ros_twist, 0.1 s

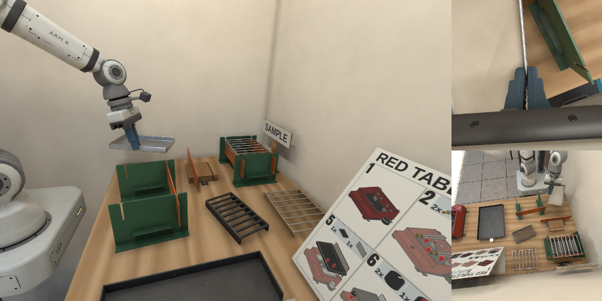R 366 138 998, 22 -6 -97, -32 -95 -1, 3. Camera 468 -569 1258, 25 89 -37, 97 -26 4

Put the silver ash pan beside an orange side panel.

twist: {linear: {x: -0.004, y: -0.141, z: 0.028}, angular: {x: 0.06, y: 0.12, z: -1.04}}
gripper: {position: 0.000}
